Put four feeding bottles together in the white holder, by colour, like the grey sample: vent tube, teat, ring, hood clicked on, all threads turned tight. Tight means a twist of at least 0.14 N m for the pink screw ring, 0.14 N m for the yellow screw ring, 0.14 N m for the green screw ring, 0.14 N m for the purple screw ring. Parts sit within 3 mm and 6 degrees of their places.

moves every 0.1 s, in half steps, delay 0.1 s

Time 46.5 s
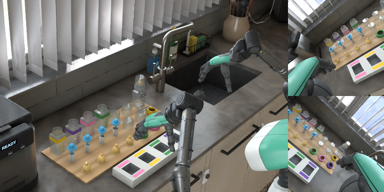C532 R582714625501600499418501557096t515488623i521606624m504606625r487607622l472604602e664720633 L530731555500600500582500443096t515512623i521394624m504394625r487393622l472396602e545727467

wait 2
R500502500e504496502 L500502500e501496497
Re508492502 Le502490492
Re514484503 L500502500e503484489
R500502500e515482505 Le504480488
Re519478505 Le505474485
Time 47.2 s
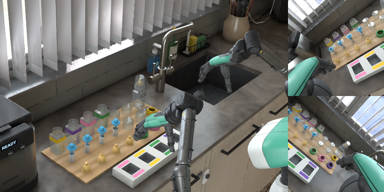C532 R582714625501600499418501557096t515488623i521606624m504606625r487607622l472604602e665718634 L530731555500600500582500443096t515512623i521394624m504394625r487393622l472396602e546725466

Re521476504 Le507472484
Re523472502 Le507470484
Re521472504 Le507468484
Re523468502 Le508466483
Re522468501 Le508466483
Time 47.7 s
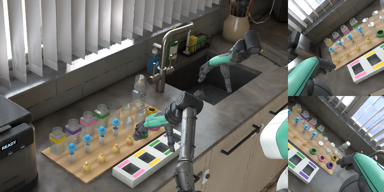C532 R582715625501600499418501557096t515488623i521606624m504606625r487607622l472604602e670711634 L530731555500600500582500443096t515512623i521394624m504394625r487393622l472396602e547717462

Re520470502 Le508468486
Re519470500 Le506468487
R500498500e519468500 L500500500e507466489
Re516472499 Le507470489
Re513476499 L501498497e506474491
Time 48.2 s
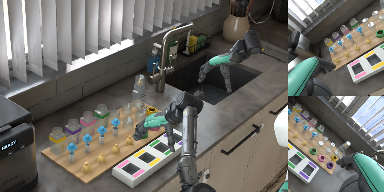C532 R582714625501600499418501557096t515488623i521606624m504606625r487607622l472604602e675703634 L530731555500600500582500443096t515512623i521394624m504394625r487393622l472396602e549708459

R500500500e509482499 Le503482493
Re507486500 L500498500
hold
hold
hold
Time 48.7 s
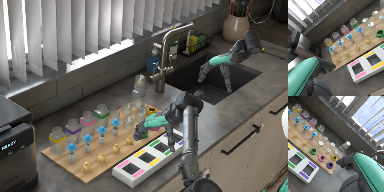C532 R582715625501600499418501557096t515488623i521606624m504606625r487607622l472604602e678698634 L530731555500600500582500443096t515512623i521394624m504394625r487393622l472396602e550704457

hold
hold
hold
B501500500
B505500498
B512499496
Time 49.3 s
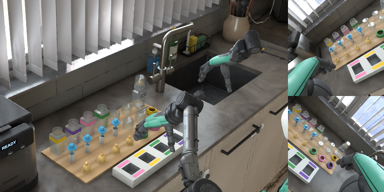C532 R582714625501600499418501557096t515488623i521606624m504606625r487607622l472604602e678698635 L530731555500600500582500443096t515512623i521394624m504394625r487393622l472396602e550704457

B519499494
B525499493
B530498491
B534498489
B537498488
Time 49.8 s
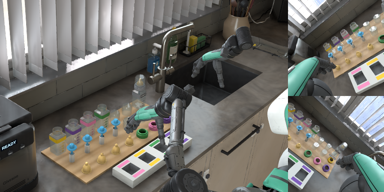C532 R574714635501600499419501559096t515488623i521606624m504606625r487607622l472604602e670698642 L520731568500600501580500441096t515512623i521394624m504394625r487393622l472396602e538704469

B539498488
B540497488
B540497488
B538498488
B536498489
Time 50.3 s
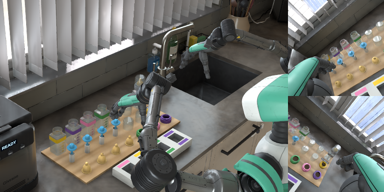C532 R565715650501600499422501562096t515488623i521606624m504606625r487607622l472604602e662698652 L508731585500600500578500437096t515512623i521394624m504394625r487393622l472396602e523704484

B532498490
B527498491
B521499493
B516499495
B509499498
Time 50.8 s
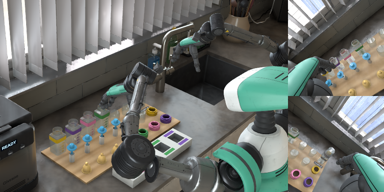C532 R557715663501600499424501565096t515488623i521606624m504606625r487607622l472604602e654698662 L498731599500600500576500435096t515512623i521394624m504394625r487393622l472396602e510704498

hold
hold
hold
hold
hold
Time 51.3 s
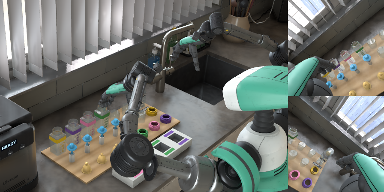C532 R557714663501600499424501565096t515488623i521606624m504606625r487607622l472604602e653698663 L498731599500600501576500435096t515512623i521394624m504394625r487393622l472396602e508704500

hold
hold
hold
R515504509
R532512525
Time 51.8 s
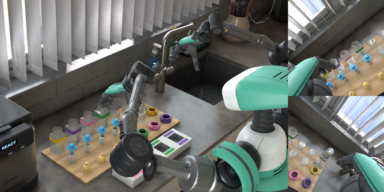C532 R557714663501600499424501565096t515488623i521606624m504606625r487607622l472604602e653698663 L498731600500600500576500435096t515512623i521394624m504394625r487393622l472396602e508704500

R555524544
R572530556
R581534563
R584532564
R581532563502500499500
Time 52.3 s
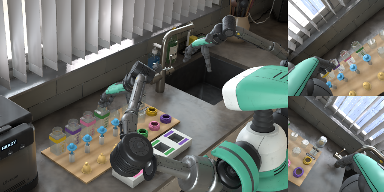C532 R573721676500600499424501565096t515488623i521606624m504606625r487607622l472604602e667708664 L498731600500600500576500435096t515512623i521394624m504394625r487393622l472396602e508704500

R576532559
R559524546
R540516531500500500500
R521508515
hold
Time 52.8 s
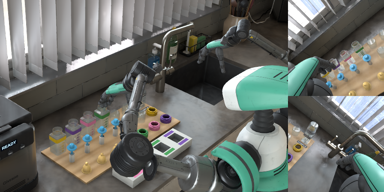C532 R589728688500600499424500565096t515488623i521606624m504606625r487607622l472604602e681719662 L498731600500600500576500435096t515512623i521394624m504394625r487393622l472396602e508704500

hold
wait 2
R500498500
hold
R500496500
hold
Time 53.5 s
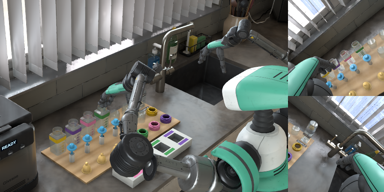C532 R589728688500600500424500565096t515488623i521606624m504606625r487607622l472604602e681720661 L498731600500600500576500435096t515512623i521394624m504394625r487393622l472396602e508704500

hold
R500500500
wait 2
Li501500500r500508501l500501501
Li502500500m501500500r500538496l502520507
Lm502500500r502563471l505552499
Li502500500r502555450l507563472
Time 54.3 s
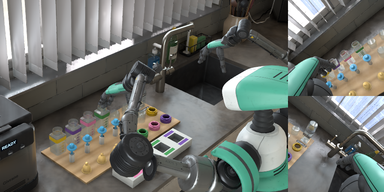C532 R589728689500600500424500565096t515488623i521606624m504606625r487607622l472604602e681720662 L498731600500600500576500435096t515512623i522395624m504394625r487405623l472400604e508704500

Lr502529450l505543453
Lr501507474l502516460
Lr501501494l500501483
Lr501500498l501500497
L490504504t500495501i500509501m500506500r500499496l501499496
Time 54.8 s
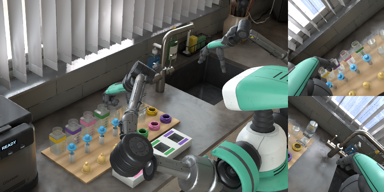C532 R589728689500600500424500565096t515488623i521606624m504606625r487607622l472604602e681720662 L498731600500600500576500435096t515512623i524395624m506394625r490461570l478462563e508704500

L475512513t500489501i500514501m500511500
L454522524t500489501i500514500m500512500
L429532534t500487500i500511500m500512500
L413540542t500489500i500505500m500511500
L406544546t500494500i500504500m500505500e492510547
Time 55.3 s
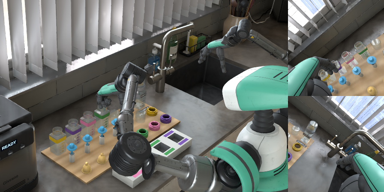C532 R589728688500600500424500565096t515488623i521606624m504606625r487607622l472604602e681720662 L489735604501600500576500435077t515500624i524411625m506407625r490460566l479461559e507706504

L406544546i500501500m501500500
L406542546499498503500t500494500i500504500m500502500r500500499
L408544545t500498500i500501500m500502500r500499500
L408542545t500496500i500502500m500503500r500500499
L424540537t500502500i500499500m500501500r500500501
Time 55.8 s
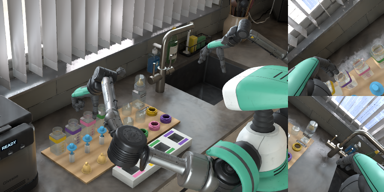C532 R589728688500600500424500565096t515488623i521606624m504606625r487607622l472604602e681720661 L465746616501600499576499435061t515491624i524416625m506413625r490460566l479461559e505710519

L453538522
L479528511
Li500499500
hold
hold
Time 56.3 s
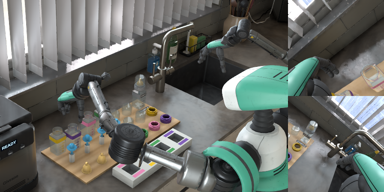C532 R589728689500600500424500565096t515488623i521606624m504606625r487607622l472604602e681720661 L454755622501600500576499435063t515492624i524415625m506414625r490460566l479461559e505715528

hold
L501500486
L503500470500502500500e495494465
Re503498498 L504500465
L504500469
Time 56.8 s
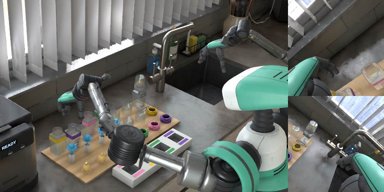C532 R589728689500600500424500565096t515488623i521606624m504606625r487607622l472604602e681720662 L454755619500600500576500435063t515492624i524414625m506414625r490460566l479461559e504715524

L503496482
L502502492
hold
hold
L500512500
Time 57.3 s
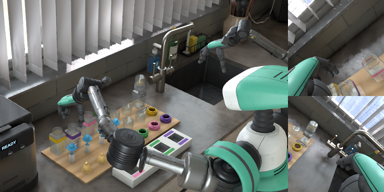C532 R589728689500600500424500565096t515488623i521606624m504606625r487607622l472604602e681719661 L455755615500600500576500435063t515492624i524414625m506414625r490460566l479461559e504714519

L502528499
L499544498
L499550498t500497500i500503500m500503500
L500546500t500495500i500505500m500505500
L500536500501500502500t500495500i500505500m500505500
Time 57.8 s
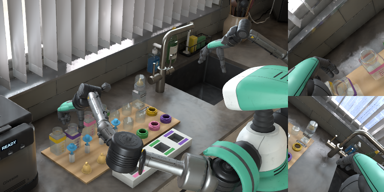C532 R589728689500600500424500565096t515488623i521606624m504606625r487607622l472604602e681719661 L454763615500600500576500435063t515492624i524415625m506415625r490460566l479461559e503717519

L502522499t500495500i500505500m500505500
L502510499t500496500i500505500m500505500
Lt500496500i500505500m500505500
Lt500496500i500505500m500505500
L500500500t500496500i500505500m500505500
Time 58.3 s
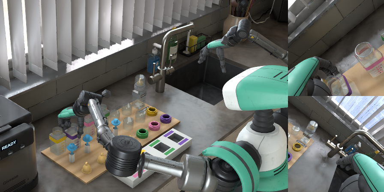C532 R589728688500600500424500565096t515488623i521606624m504606625r487607622l472604602e681719661 L454768615500600500576501435048t515485624i524423625m506423625r490460566l479461559e503719518

Lt499500500i500501500m500501500
Lt500492499i500503499m500503499r500500499
Lt501484498i499506499m500506498r500500497l500500497
Lt502478496i499509498m500509497
Lt502480496r500500497
L500496500t502479496i499511498m500511497r500500497l501499498
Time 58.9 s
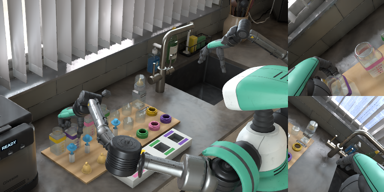C532 R589728689500600500424500565096t515488623i521606624m504606625r487607622l472604602e681719661 L454768615500600500576500435043t515483624i524425625m506425625r490460564l479460557e503719518

L500478500r500500497l501499498
L500452500r500500497l501499498
L500420500r500500497l500500498
L503398501e508462509
L511388503t501479496r500499497l500500498e513452513
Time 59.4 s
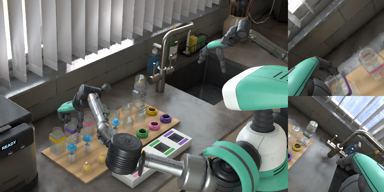C532 R589728689500600500424500565096t515488623i521606624m504606625r487607622l472604602e681719661 L454757615500600500576501435043t515483624i524425625m507425625r490460560l479459554e504715519

L524394504
L557434512497500499500
L591478519493500500500r500499499l500499499
L611510523490500499500
L613520524492500498500e507482512
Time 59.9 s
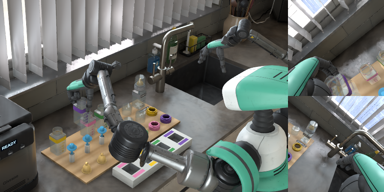C532 R589728688500600500424500565096t515488623i521606624m504606625r487607622l472604602e681719661 L465740617499600498576499435043t515483624i524425625m507425625r490459557l479459552e506708521

L613524524493500500500r499499499
L613524524493500500500
L613524524492500498500
L613524524492500498500e514484538
L613524524493500500500e517482543
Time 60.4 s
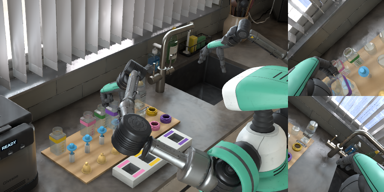C532 R589728688500600500424500565096t515488623i521606624m504606625r487607622l472604602e681720661 L495746623500600491576495435043t515483624i524425625m507425625r490458556l478458551e508704525

L613522524493500500500e519484547
L615522523493500497500e523488556
L612524522492500498500e528488560
L612524522493500500500e533490564
L613524524493500500500e540490569
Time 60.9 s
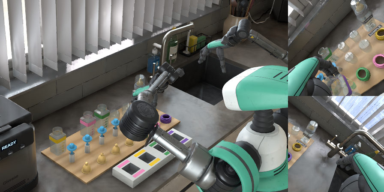C532 R589728688500600500424500565096t515488623i521606624m504606625r487607622l472604602e681719661 L524752628500599485576490436043t515483624i524425625m507425625r490458556l478458551e513700539

L611524523492500498500
L604520523
L583516517494500499500
L557512509
L528506504
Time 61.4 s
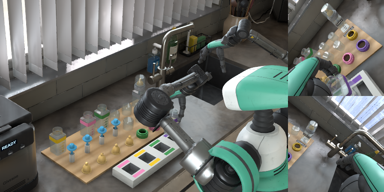C532 R589728689500600500424500565096t515488623i521606624m504606625r487607622l472604602e681719661 L551758634500598479576486437043t515483624i524425625m507425625r490458556l478458551e524699555

hold
hold
hold
hold
L500504500
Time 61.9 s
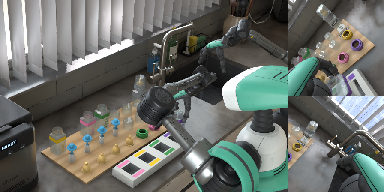C532 R589728689500600500424500565096t515488623i521606624m504606625r487607622l472604602e681719661 L554759634501598478576485437043t515483624i524425625m507425625r490458556l478458551e525700558

L500508500
L497510499
L497510499
L500510500500498500500
L501508502
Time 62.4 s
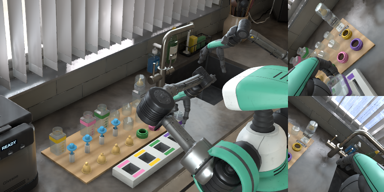C532 R589728689500600500424500565096t515488623i521606624m504606625r487607622l472604602e681719661 L554761634501598478576485437043t515483624i524425625m507425625r490458556l478458551e525700558

L499506503
L499504506
L499502510
L499502510
L501502509
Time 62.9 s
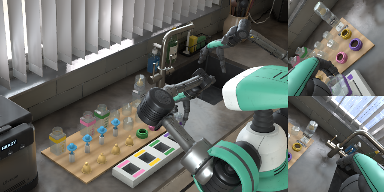C532 R589728689500600500424500565096t515488623i521606624m504606625r487607622l472604602e681719661 L554763636501598478576485437043t515483624i524425625m507425625r490458556l478458551e526701559

L500504504503500501500t503479496r500499499l500500499
L499508498506500501500
L499510494508500502500
L498510492510500501500e490492483
L499508491512500500500
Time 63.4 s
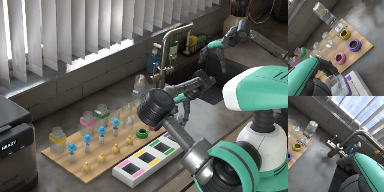C532 R589728688500600500424500565096t515488623i521606624m504606625r487607622l472604602e681719661 L555764636501598480576487437043t515484624i524426625m507426625r490457556l478458551e525702559

L498506489513500502500
L499508491511500503500
L499508491511500503500
L501508490510500501500
L500508488512500500500
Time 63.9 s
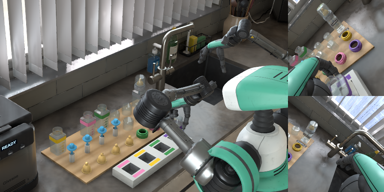C532 R589728688500600500424500565096t515488623i521606624m504606625r487607622l472604602e681719661 L555766634500599489576493436043t515484624i524426625m507426625r490457556l478458551e522701555

L498508489512500500500t502485497i499506499m499507498
L501508490510500501500t500496500i500502500m500502500
L502508492508500502500t500501500i500499500m500499500
L501506494506500501500t499501500i500499500
L501504497t500501500i500498500m500498500
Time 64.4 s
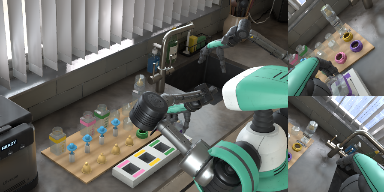C532 R589728689500600500424500565096t515488623i521606624m504606625r487607622l472604602e681719661 L555768632499600499576500435045t515485625i524425625m506425625r490457556l478458551e520701552

Lt500502500i500498500m500498500
Lt500504500i500495500m500494500r500501502l500501501
Lt500503500m500495500r500501504l500501503
Lt500501500r500502507l501502506
Ll501500504
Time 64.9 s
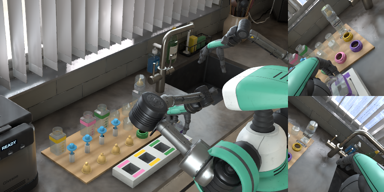C532 R589728689500600500424500565096t515488623i521606624m504606625r487607622l472604602e681719661 L555769631499600500576500435054t515489625i524420625m506420625r490458557l478459552e520701551

L500484500t500503500i500495500m500495500r500501503l501500502
L500464500r500500502l500500502
L496432500r500500502
L489408502m500499500e504466476
L459418509r500500502l500500502e497472469
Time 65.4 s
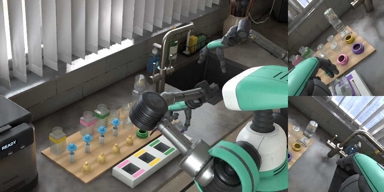C532 R589728689500600500424500565096t515488623i521606624m504606625r487607622l472604602e681719661 L554762631499600500576500435062t515491625i524415625m506414625r490459563l478460557e520699550

L423448519r500500502
L396482526
L387500530
L385508531l501501501
L387508530e484522489
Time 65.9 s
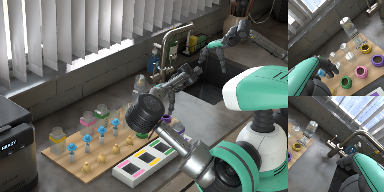C532 R589728689500600500424500565096t515488623i521606624m504606625r487607622l472604602e681720661 L535750637500600499576500435063t515492625i524415625m506414625r490459566l478460559e516699543

L387508530e489520497
L387506530e492520502
L387508530
L387510530
L388510529
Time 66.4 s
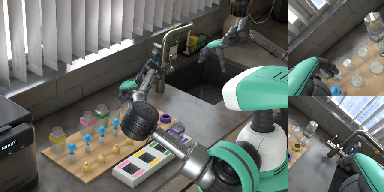C532 R589728688500600500424500565096t515488623i521606624m504606625r487607622l472604602e681719661 L505752645500600499576500435063t515492625i524415625m506414625r490459566l479461560e513705543

L393506528
L412504526
L436504518
L467502511
L489500505
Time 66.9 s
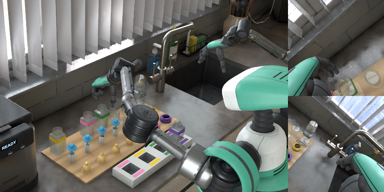C532 R589728689500600500424500565096t515488623i521606624m504606625r487607622l472604602e681720661 L481754651500600499576500435063t515492625i524415625m506414625r490459566l479461560e515713551

hold
hold
hold
hold
L500514500e499500498
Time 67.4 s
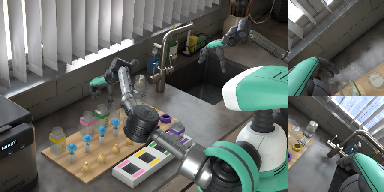C532 R589728689500600500424500565096t515488623i521606624m504606625r487607622l472604602e681719661 L479754652500600500576500435063t515492625i524415625m506414625r490459566l479461560e515713552

L502530499e496504498
L502546499e493514497
L500552500t500498500i500503500m500503500e493518497
L500548500t500495500i500505500m500505500
L500538500i500505500m500505500
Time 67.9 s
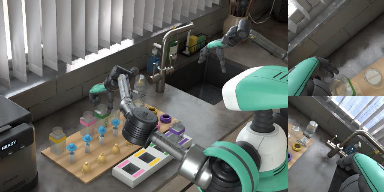C532 R589728689500600500424500565096t515488623i521606624m504606625r487607622l472604602e681720661 L479765652500600500576500435059t515490625i524417625m506416625r490459566l479461560e514716551

L502520499t500496500i500505500m500505500
L502510499t500496500i500505500m500505500
Lt500496500i500505500m500505500
Lt500496500i500505500m500505500
Lt500496500i500505500m500505500
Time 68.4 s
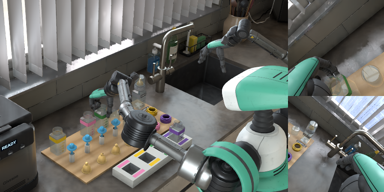C532 R589728689500600500424500565096t515488623i521606624m504606625r487607622l472604602e681720661 L479768652500600500576500435046t515485625i524424625m506424626r490459566l479461560e514718551

Lt500499500i500501500m500501500
L500500500t500491499i500503500m500503499r500500499l500500499
Lt501483497i499506499m500506498r500500497l500500497
Lt501478496i499509498m500509497l501500497
Lt502480496r500500497
L500496500t502479496i499512498m499512497r500500497l501499497
L502480499i499511498
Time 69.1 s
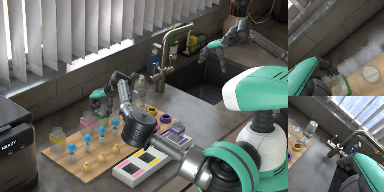C532 R589728689500600500424500565096t515488623i521606624m504606625r487607622l472604602e681720661 L479768652500600500576500435043t515483624i524425625m507425625r490460563l479461557e514718551

L502458499m499511497r500500497
L500430500r500500497l500500498
L503408498
L519404488499500498500r500499497l500500498
L539416479496500498500e507452481
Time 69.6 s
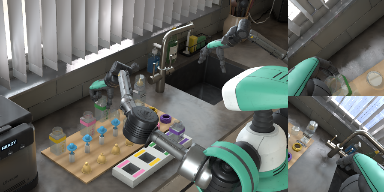C532 R589728689500600500424500565096t515488623i521606624m504606625r487607622l472604602e681720661 L479755652500600500576500435043t515483624i524426625m506426625r490460559l479460553e515713552

L564450463493500500500
L584484453490500499500r500499499l500499499
L594504447490500499500
L594508447490500499500e492476465
L596508446489500497500r499499499l500499499e496476467
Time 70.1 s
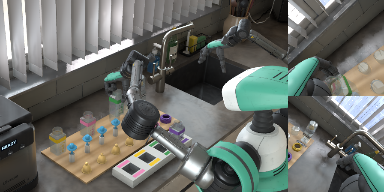C532 R589728689500600500424500565096t515488623i521606624m504606625r487607622l472604602e681720661 L496745642500600494576497435043t515483624i524426625m506426625r490458557l478459552e514704543

L597508447489500497500e499480475
L597508447489500497500e502482485
L597510447487500498500e505482490
L597510447487500498500e510480496
L593512450489500497500e509484499
